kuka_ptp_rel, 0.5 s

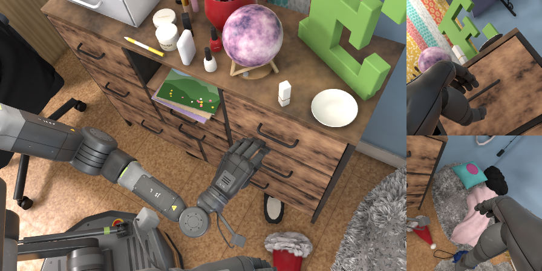R joints 101 47 -92 125 -126 82 -99, 487 -144 284, 0 0 -100, 100 0 0, 96, tips 15 -12 123, 21 106 124, 4 106 125, -13 107 122, -28 104 102. L joints 37 3 -57 66 -73 -85 100, 613 119 121, 71 49 -51, -42 -29 -86, 39, tips 15 -19 125, 21 -73 126, 4 -74 125, -12 -74 122, -27 -76 109. Torso joints 178. Camera 527 -201 911, -4 47 -88, 96 -22 -16

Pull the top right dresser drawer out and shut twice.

R: PTP_REL {A1 0.02, A2 0.05, A3 0.01, A4 0.11, A5 -0.01, A6 0.04, A7 0.05}
L: PTP_REL {A1 4.83, A2 -0.70, A3 2.04, A4 -9.49, A5 1.30, A6 5.45, A7 4.77}
L: GRIP(21.0)
L: SET_thumb({thumb_x 0.2, thumb_y -6.8, thumb_z 0.1})
L: SET_index({index_x 0.0, index_y 9.0, index_z 0.1})
L: SET_middle({middle_x 0.0, middle_y 7.4, middle_z 0.0})
L: SET_ring({ring_x 0.0, ring_y 7.4, ring_z 0.0})
L: SET_little({little_x -0.1, little_y 8.0, little_z 0.0})
